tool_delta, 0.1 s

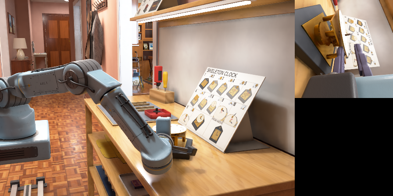R 65 310 971, 20 0 98, -1 -100 1, 21. Base. Camera 387, 0 19 98, 100 0 0

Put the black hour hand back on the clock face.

R500500488500499500500 B500500500
